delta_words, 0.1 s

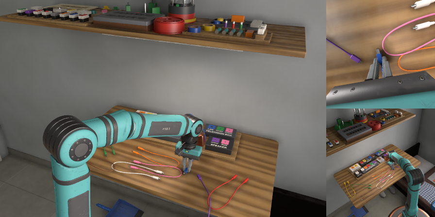R 113 850 986, -3 100 -6, -92 -1 39, 11. Base. Camera 864, 0 48 88, 100 -1 0

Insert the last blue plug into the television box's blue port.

R right 1 up 14 tipaway 0 close 9
